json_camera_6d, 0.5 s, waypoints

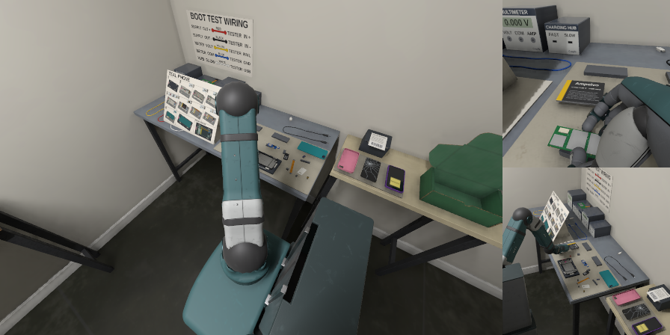R -93 -132 983, -53 17 83, 61 -61 51, 15, tips 16 21 107, 19 58 109, 6 44 66. Base. Head -59 50. Camera 1540, 0 -64 -77
{"arm": {"position": [-0.093, -0.132, 0.983], "rotation": [-0.596, -0.773, -0.219, 0.606, -0.612, 0.509], "gripper": 0.015, "thumb": [0.016, 0.021, 0.107], "index": [0.019, 0.058, 0.109], "middle": [0.006, 0.044, 0.066]}, "base": [0.000, 0.000, 0.000], "head": [-1.035, 0.874]}

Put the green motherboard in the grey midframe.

{"arm": {"position": [0.002, -0.159, 0.963], "rotation": [-0.522, -0.838, -0.161, 0.719, -0.533, 0.446], "gripper": 0.000, "thumb": [0.016, 0.022, 0.106], "index": [0.019, 0.054, 0.106], "middle": [0.006, 0.044, 0.066]}, "base": [0.000, 0.000, 0.000], "head": [-1.033, 0.875]}
